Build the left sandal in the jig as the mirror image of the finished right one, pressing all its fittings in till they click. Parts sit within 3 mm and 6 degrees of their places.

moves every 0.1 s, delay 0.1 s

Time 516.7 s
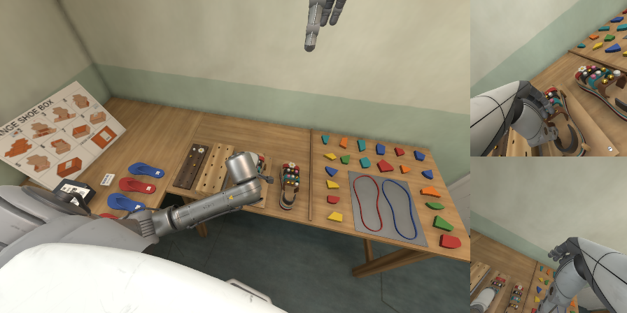C552 R534536351500600500542500591103t509490633i525612635m507613635r489613631e600503291 L515665359502600503475503403025t515470634i526429635m507429634r489456571e432640296 E524552

hold
hold
Li500498502
L499511496
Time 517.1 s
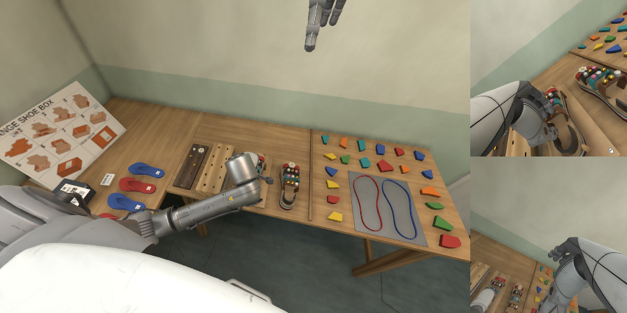C552 R535536352500600500542500591103t509490633i525612635m507613635r489613631e600503291 L515665359502600504475504403024t515470634i525430634m507430634r489456571e431640296 E524552

L499500497i500497503m500497503
L499492498i500497502
L500487499
L500486498i500500499m500501500
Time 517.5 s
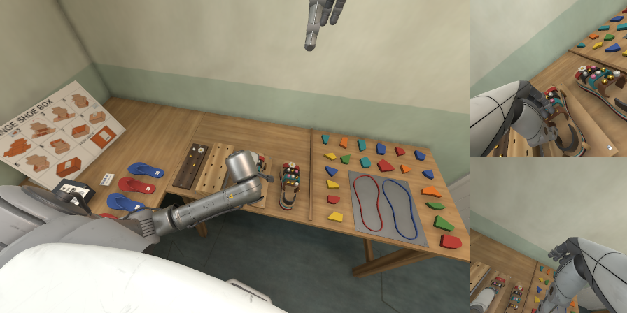C552 R534536351500600499542500591103t509490633i525612635m507613635r489613631e600502290 L515662357501600500475501403027t515470634i525427637m507427637r489456571e432640296 E524552

Li500501499m500501499
Lm500501499
Li500501500m500501499
hold
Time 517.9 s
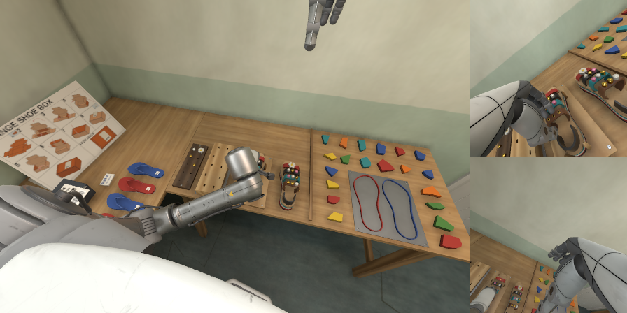C552 R534535351500600500542500591103t509490633i525612635m507613635r489613631e600502290 L515660357501600500475500403026t515470634i525428636m507428636r489456571e433640297 E524552

hold
hold
L500499500
hold
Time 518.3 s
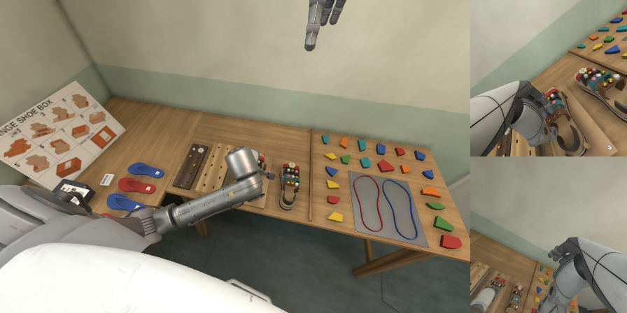C552 R534535351500600500542500591103t509490633i525612635m507613635r489613631e600502290 L515661357500600500475500403026t515470634i525428636m507428635r489456571e433640296 E524552

hold
L501499499
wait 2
Lt499504501i500494501m500504497
Lt497516502i497481502m499517485
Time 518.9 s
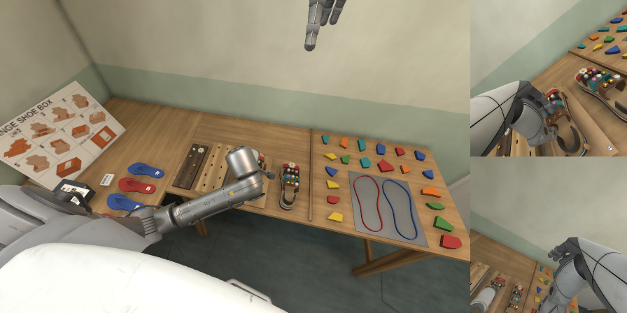C552 R534535351500600500542500591103t509490633i525612635m507613635r489613631e600502290 L515660357500600500475500403026t515471634i525427636m507429635r489456571e433640297 E524552

Lt495529501i495468501m499525464
Lt495534498i495467498m500518458
Lt496525497i493478496m501507463
hold
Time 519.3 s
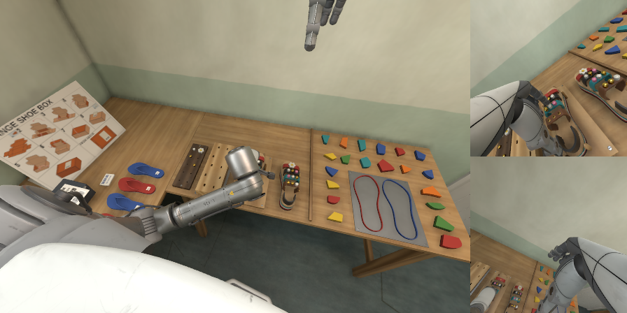C552 R534535351500600500542500591103t509490633i525612635m507613635r489613631e600502290 L515660357500600500475500403067t509505634i519390635m506453590r489456571e433640297 E524552

Lm500500491
Lm500500497
L499499499t500497501i500502501
L493499502501501500500t501493500i500505501
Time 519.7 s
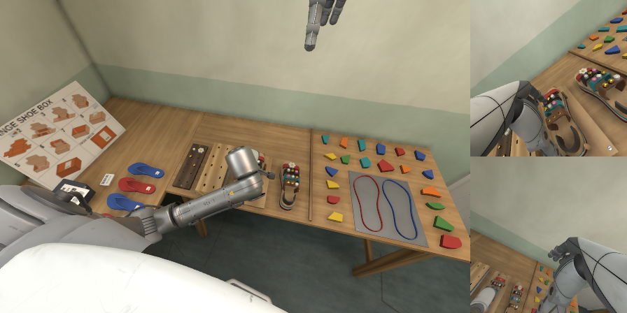C552 R534535351500600500542500591103t509490633i525612635m507613635r489613631e600502290 L515660357500600500475500403073t509509633i516388634m506453581r489456571e433640297 E524552

L486499505501503500500t501490500i500508501
L476500510501505500500t502489500i500509501e473492506
L468500514501506500500t502490500i500510500e464488506
L462500517501507499500t502490497i500510499
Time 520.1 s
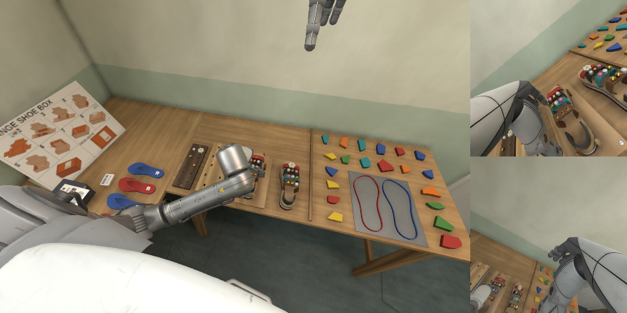C552 R534536351500600500542500591103t509490633i525612635m507613635r489613631e600502290 L505661362500600501469501405054t511497634i516399636m506453581r489456571e422637298 E524552

L461499517501507499500t502490493i500510495
L460499517501507499500t503490490i500510492
L461499518501508499500t502490491i500510490
L461500518501508500500t502490495i500510493
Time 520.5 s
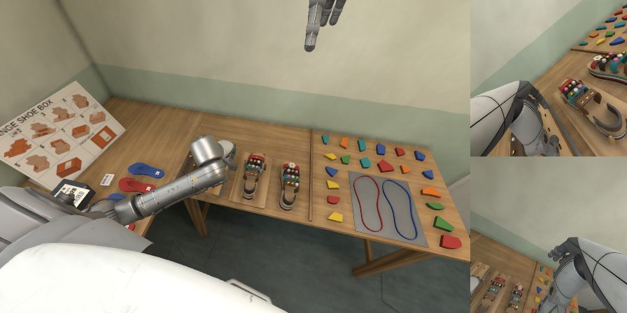C552 R534536351500600500542500591103t509490633i525612635m507613635r489613631e600502290 L489661370502600502458503409033t514483624i516414628m506453581r489456571e405630298 E524552

L461500517501507500500t502491498i501509496
L461499517501507499500i501510498
L461499518502507499500i501506500
L461499518502507500500t500498500i500504500
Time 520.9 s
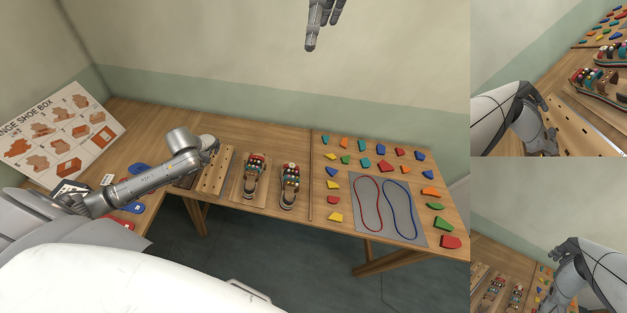C552 R534536351500600500542500591103t509490633i525612635m507613635r489613631e600502290 L473661378503600504449505414019t516475622i517425624m506453580r489456571e391620298 E524552

L461500517501508500500t500497500i500502500
L462504516501507500500t500501499i501505498
L466510515501506499500t500491497i502514495m500500497r500500497
L475521511501505499500t500498500i500501500m500500499r500501500
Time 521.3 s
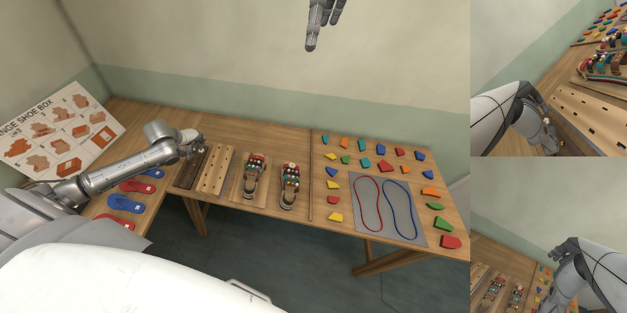C552 R535536351500600500542500591103t509490633i525612635m507613635r489613631e601502290 L457664386504600504440506420014t516473621i518431622m507453580r489456571e380609299 E524552

L484529507501503500500t501490499i501505499m500500498r500500498
L493533502t500502502i499493503m500500502r500500502
L498533499
L501526498t499505501
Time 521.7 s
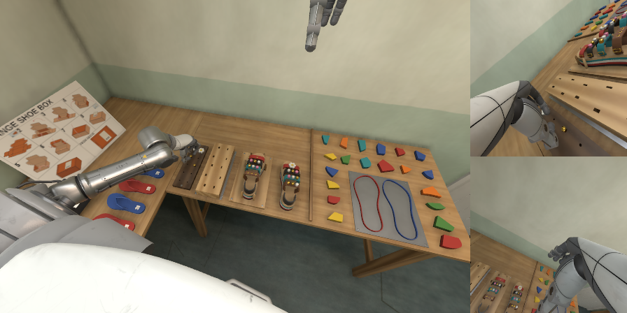C552 R535536351500600500542500591103t509490633i525612635m507613635r489613631e601502290 L453677388504600505438506422011t516469622i518430623m507453580r489457571e382612298 E524552

L501519499
L501509499
hold
hold
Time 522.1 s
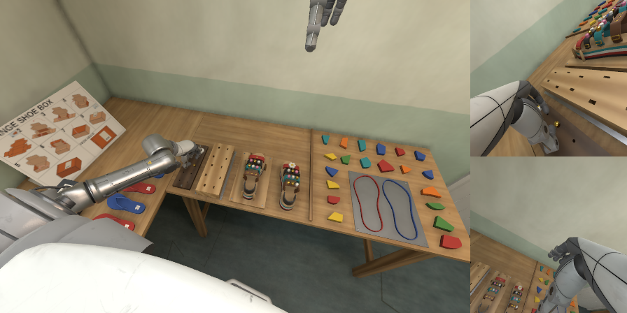C552 R535536351500600500542500591103t509490633i525612635m507613635r489613631e601502290 L453683388504600505438506422015t516471622i518428624m507453580r489457572e384614297 E524552

hold
hold
hold
L501498498
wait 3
L500508499t501496500i500504500
L501516499500501500500t501495500i500505500
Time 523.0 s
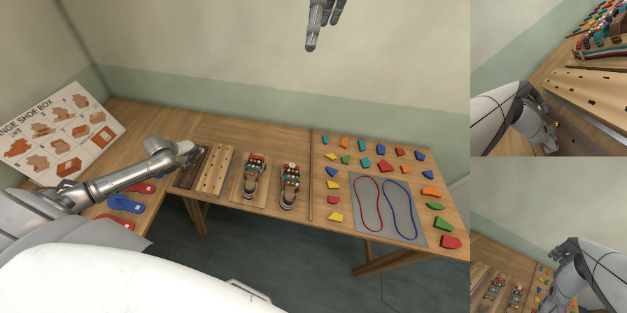C552 R535536351500600500542500591103t509490633i525612635m507613635r489613631e601502290 L453683388504600505438506422014t516471622i518428624m507453580r489457572e384615297 E524552

L501518498t501495500i501506500
L501515498t501495500i501506500
L500509498t501495500i501506500
Lt501495500i500506500
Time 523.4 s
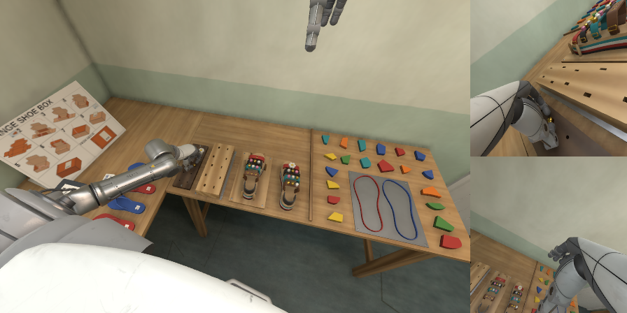C552 R535536351500600500542500591103t509490633i525612635m507613635r489613631e601502290 L453690388504600505437506422005t517465622i519435624m507453580r489457572e386617297 E524552

Lt501495500i500505500
Lt500499500i500501500
Lt500497499i501504498m500500499r500500499
Lt500495498i501506497m500500497r500500497
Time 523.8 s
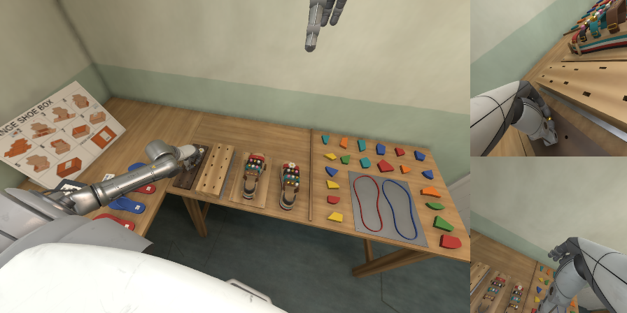C552 R535536351500600500542500591103t509490633i525612635m507613635r489613631e600503290 L453690388504600505437507422001t518462622i519437624m507453580r489457572e386617297 E524552

L500500498t500493497i501508496m500500496
L500496498t500493498r500500497
L500490498t500493498m500500497r500500497
L500481499t500495499i501504498m500500497r500500497
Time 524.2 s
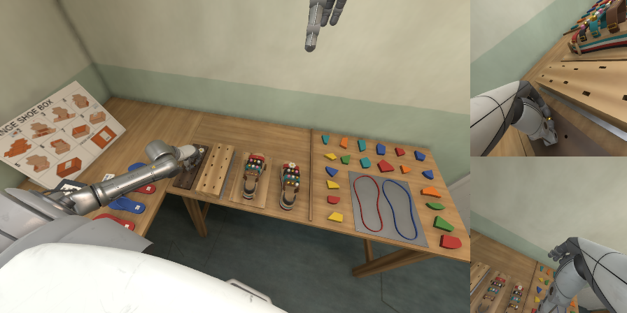C552 R535536351500600500542500591103t509490633i525612635m507613635r489613631e601502290 L453689387504600505437506422000t518462622i519438623m507453576r489457568e386617297 E524552

L500472499t500497499i500503499m500500497r500500497
L500461499t500497499m500500497r500499497
L502453498t500497499m500499498
L510450495r500499499
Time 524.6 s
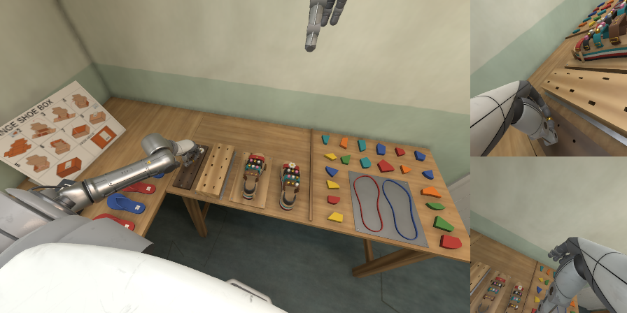C552 R535536351500600500542500591103t509490633i525612635m507613635r489613631e601502290 L453676388504600505438507422000t518462622i519438624m507453572r489456564e380610298 E524552

L521455491t500496499i501504498r500499499
L536470486t500495499i501505498m500500498
L548486481t500494498i501506497r500499498
L554496479t500493497i501507497m500499497r500499498
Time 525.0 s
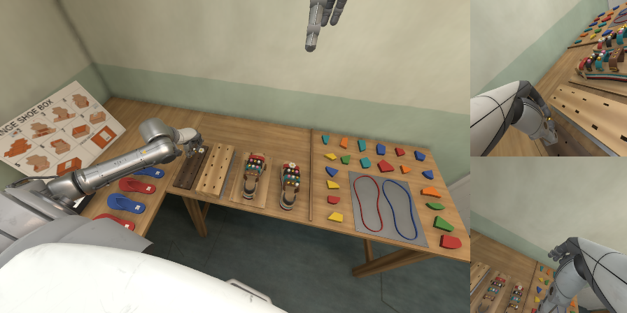C552 R535536351500600500542500591103t509490633i525612635m507613635r489613631e601502290 L464661383504600505438506422000t518462622i519438624m507452571r489455563e384612301 E524552

L555498478t500493497
L555499478t500493498r500499499
L555499478t500493498i501507497m500500499
L555498478t500493498r500500499
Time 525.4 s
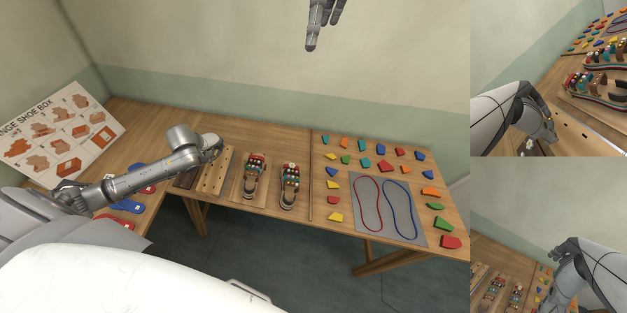C552 R535536351500600500542500591103t509490633i525612635m507613635r489613631e600502290 L486661375504600505438506422000t518461622i519438623m507451568r489454561e399624303 E524552

L555499478t500493498
L554500478t500493498e544519507
L551500480t500493497e542515506
L541502484t500493497e534512503
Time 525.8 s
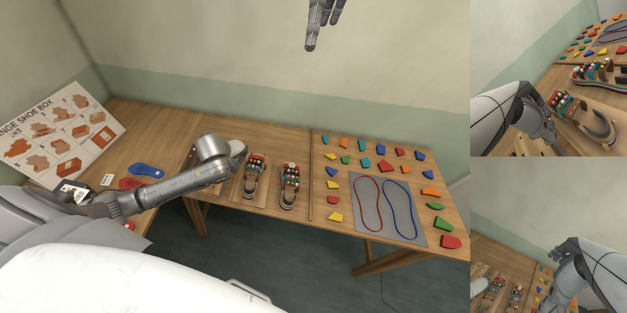C552 R534536351500600500542500591103t509490633i525612635m507613635r489613631e600502290 L509661366504600505438506422000t518461622i519438623m507451568r489454560e416632305 E524552

L527505488t500493497e524508500
L513505493t500495498i501505498e512505499
Lt500497499i501503499m500500501r500500501e505501500
Lt500497499m500501502r500501502
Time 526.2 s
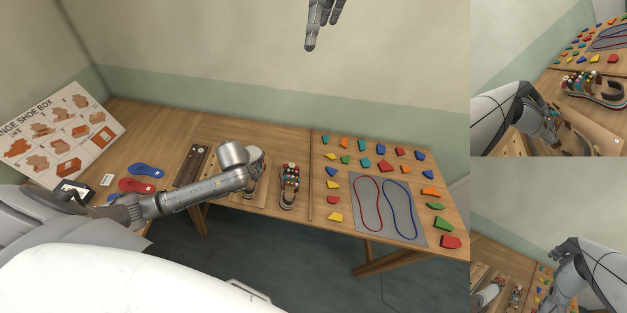C552 R534536351500600500542500591103t509490633i525612635m507613635r489613631e600502290 L519662362504600505438506422000t518461622i519438624m507451568r489454560e423634304 E524552

Lt499497499m500501503r500501503
L500499499t499497499m500501503
hold
L502501498
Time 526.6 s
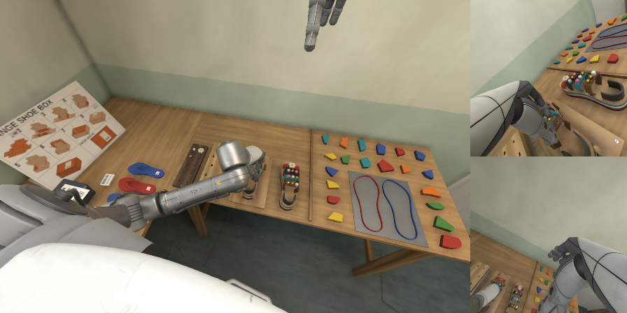C552 R534536351500600500542500591103t509490633i525612635m507613635r489613631e600502290 L519663362504600505437506422000t518462622i519438624m507453571r489455563e423634304 E524552

L504505497
L504509497500499500500
L502510498
L501507498
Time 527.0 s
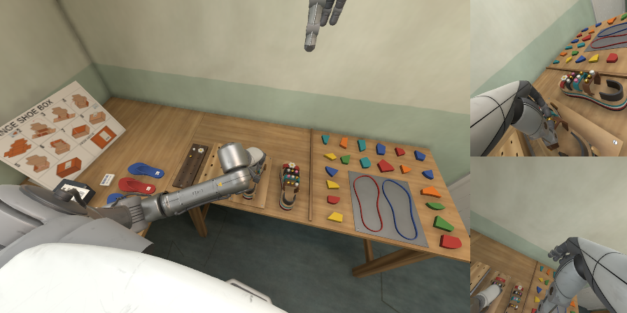C552 R534536351500600500542500591103t509490633i525612635m507613635r489613631e600502290 L520665361504600505438506422000t518462622i519438624m507453572r489455563e424635303 E524552

hold
L500500499
hold
hold
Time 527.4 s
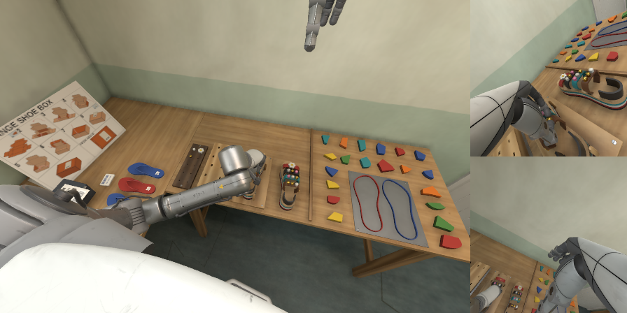C552 R534536351500600500542500591103t509490633i525612635m507613635r489613631e600502290 L520667361504600505438506422000t518462622i519438624m507453572r489455563e424635302 E524552

hold
hold
L499500499
hold
hold
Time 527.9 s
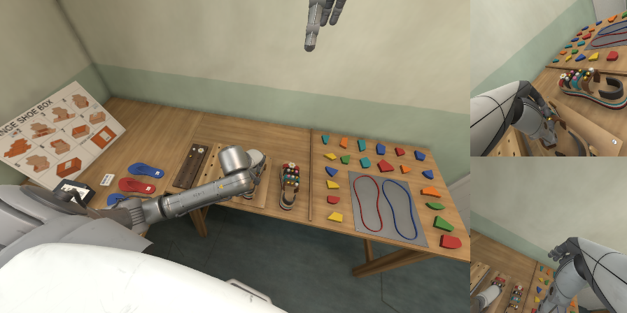C552 R534536351500600500542500591103t509490633i525612635m507613635r489613631e600502290 L520667361504600505438506422000t518462622i519438624m507453572r489455563e424635302 E524552

hold
Lt500498499i500502499
L500499499501501500500t500501500i500501500
Li500499500
L500499499500501500500t500501500
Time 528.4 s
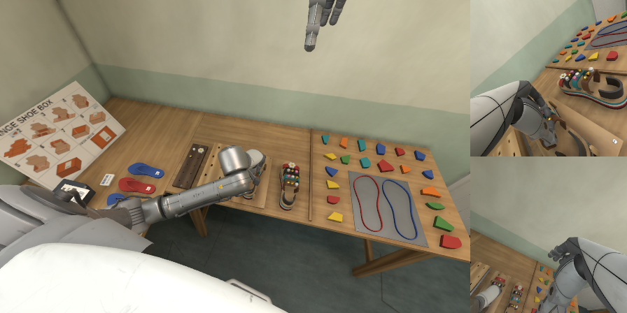C552 R534536351500600500542500591103t509490633i525612635m507613635r489613631e600502290 L520667362504600506437507422002t517463622i519438624m507453572r489455563e423635302 E524552

Lt500501500i500499500
L500499499500501500500i500499500
Lt499505500i499494500
L501497498500501500500t499508500i499490499m500500504r500501504
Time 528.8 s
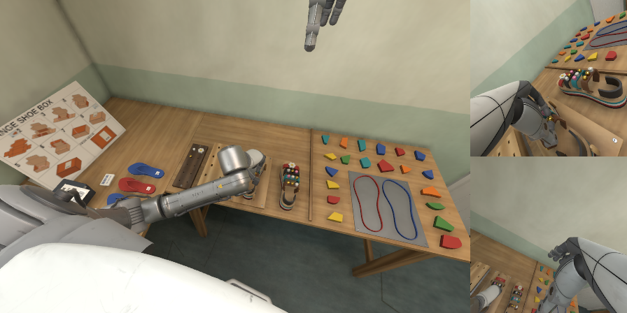C552 R534536351500600500542500591103t509490633i525612635m507613635r489613631e600502290 L520667362504600505437506423004t517465622i519435624m507453572r489455563e423635302 E524552

L501489498500501500500i499492499m500500506r500501505
L498480500i499496500m500500506r500501506
L484479507m500500505r500501504
L469483515r500501503
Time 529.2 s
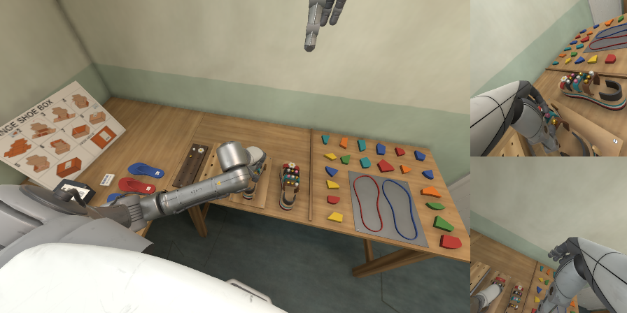C552 R534536351500600500542500591103t509490633i525612635m507613635r489613631e600502290 L517661363504600505436507424015t516471622i518427624m507453578r489456570e421633305 E524552

L458490521
L454496524500499500500e463481506
L452499524
L452498524
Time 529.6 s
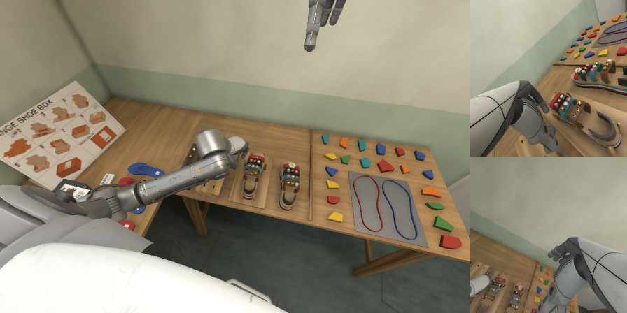C552 R534536351500600500542500591103t509490633i525612635m507613635r489613631e600502290 L499659373504600505437507423015t516472622i518427624m507453580r489457571e406626307 E524552

L453499524
L453499524
L453499524500499500500
L453498524
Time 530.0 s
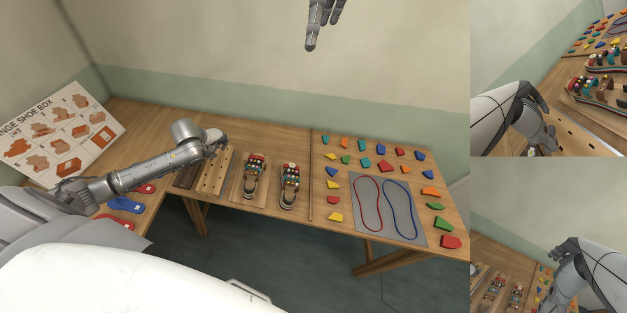C552 R534536351500600500542500591103t509490633i525612635m507613635r489613631e600502290 L479659384504600505437507423015t516472622i518427624m507453580r489457571e392616307 E524552

L452499524
L452499524
L453500523
L455505522500499500500
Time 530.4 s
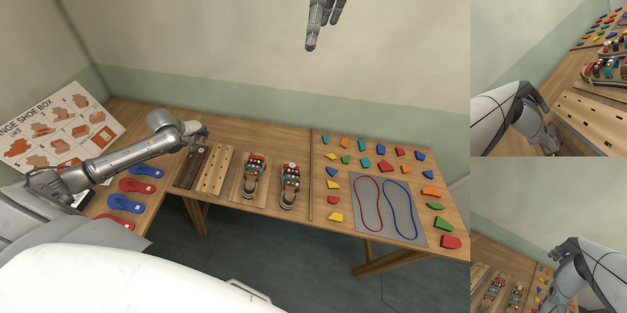C552 R535536351500600500542500591103t509490633i525612635m507613635r489613631e601502290 L459659394504600505437506423015t516472622i518427624m507453580r489457571e382605307 E524552

L464517518
L475529513
L487538506
L496540501
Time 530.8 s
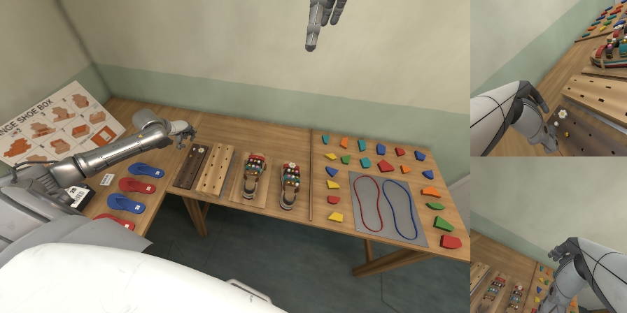C552 R535536351500600500542500591103t509490633i525612635m507613635r489613631e601502290 L447670401505600504438506422015t516472622i518427624m507453580r489457571e381604307 E524552

L500536498
L501526498
L501513498
L501504498
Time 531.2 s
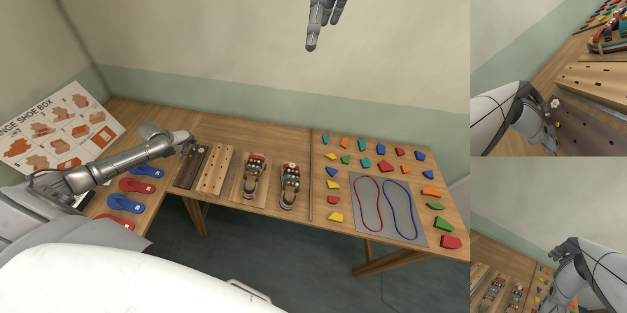C552 R535536351500600500542500591103t509490633i525612635m507613635r489613631e601502290 L447682401504600504438506422015t516472622i518427624m507453580r489457571e385610306 E524552

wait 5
L501498499
hold
hold
hold
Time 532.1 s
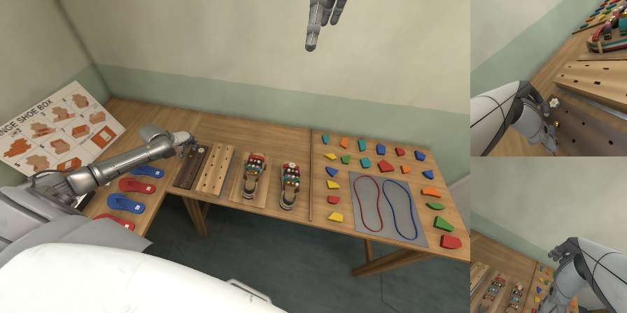C552 R535536351500600500542500591103t509490633i525612635m507613635r489613631e601502290 L447682401504600505438506422015t516472622i518427624m507453580r489457571e385610306 E524552

L501507498t500497500i500504500
L501516498t501496500i501505500
L501518499501499501500t501496500i501505500
L501515499t501496500i501506500
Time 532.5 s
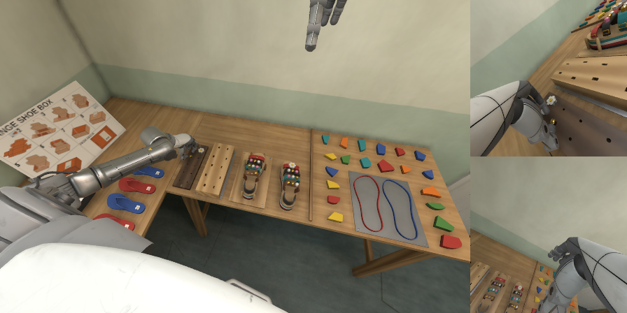C552 R535536351500600500542500591103t509490633i525612635m507613635r489613631e601502290 L447688401504600505438506422010t517468622i518431624m507453580r489457571e388613306 E524552

L500508499t500496501i500505500
Lt500496501i500505500
L500500498t500496500i500505500
Lt501495500i501505500
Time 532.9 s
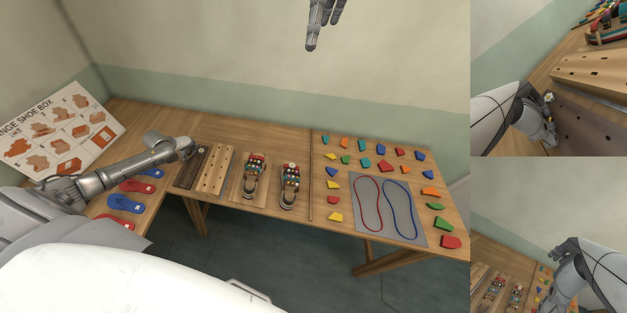C552 R535536351500600500542500591103t509490633i525612635m507613635r489613631e601502290 L447690401503600506438507422003t517464622i519437624m507453580r489457571e389614306 E524552

Lt501495500i501503500
Lt500498499i500502498
Lt500496498i500505497m500500498r500500498
L501496498t500493497i501508496m500500496r500500497
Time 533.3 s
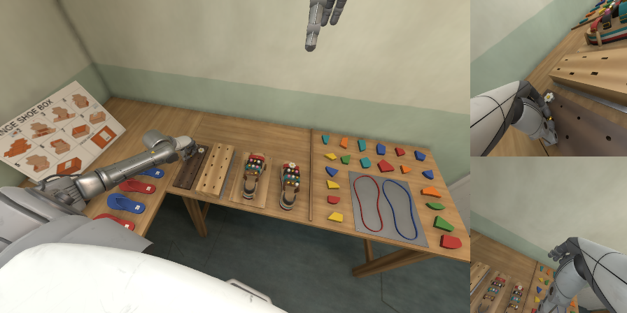C552 R535536351500600500542500591103t509490633i525612635m507613635r489613631e601502290 L447690401503600506438507422001t518462622i519438623m507453580r489457571e389614306 E524552

L501490498t500493498r500500497
L500482498t500493498m500500497r500500497
L500474498t500493498m500500497r500500497
L500462499t500493498m500500497r500500497
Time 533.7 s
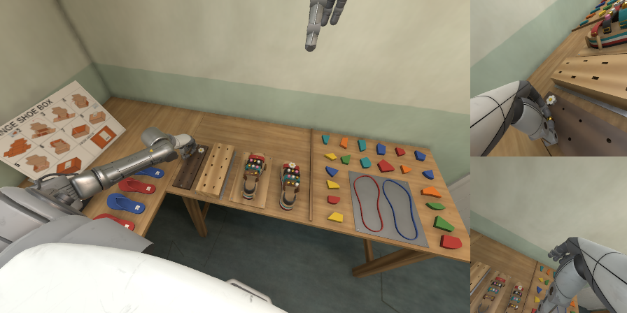C552 R535536351500600500542500591103t509490633i525612635m507613635r489613631e601502290 L447683401503600506438506422000t518462622i519439623m507453575r489457567e386612305 E524552

L502453498m500500497r500500497
L506450496t500493497m500500497r500499497
L513453492
L527465484t500493497m500500497r500499498
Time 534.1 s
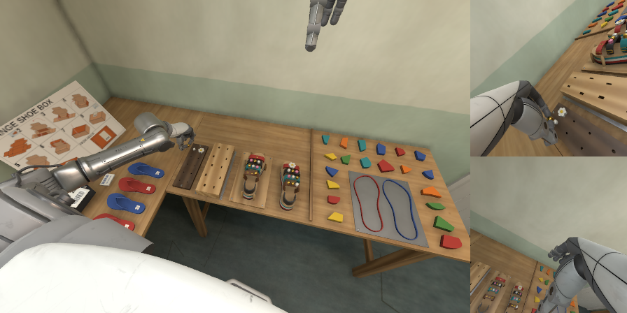C552 R535536351500600500542500591103t509490633i525612635m507613635r489613631e601502290 L450664399503600506438507422000t518462622i519439623m507453571r489456563e380604306 E524552

L541480477
L549492473t500493498m500499497r500499498
L550497472
L550499472
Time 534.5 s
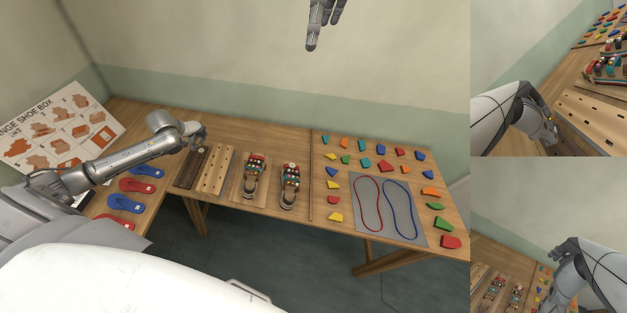C552 R535536351500600500542500591103t509490633i525612635m507613635r489613631e601502290 L468659389503600506438507421000t518462622i519439623m507452568r489455561e386612306 E524552

L551500472499501499500t500493498r500498499
L551499472
L550499471
L550499471
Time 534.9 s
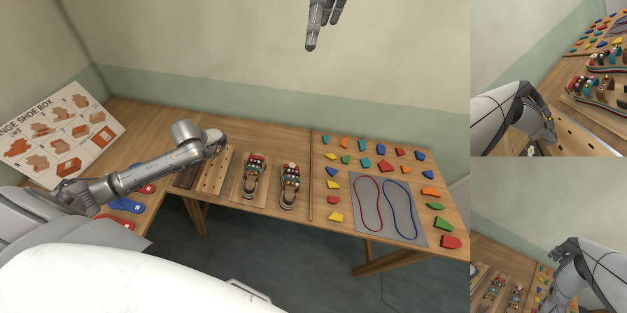C552 R534536351500600500542500591103t509490633i525612635m507613635r489613631e600502290 L489659377504600505438506422001t518462622i519439623m507452568r489453560e399622306 E524552

L551499472
L550499472
L547500473
L535506479
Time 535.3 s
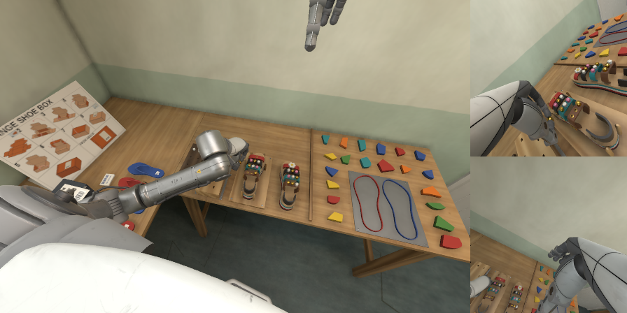C552 R534536351500600500542500591103t509490633i525612635m507613635r489613631e600502290 L509659366504600505438506422001t518462622i519439623m507452568r489453560e415631305 E524552

L521511487
L509509494
hold
hold
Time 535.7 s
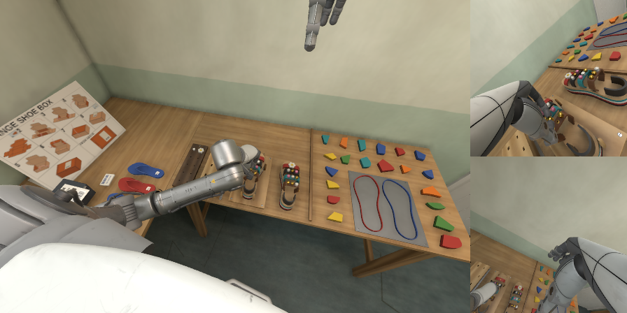C552 R534536351500600500542500591103t509490633i525612635m507613635r489613631e600502290 L515662363504600505438506422001t518462622i519439623m507452568r489453560e419634303 E524552

hold
hold
hold
L503503497
L505508496
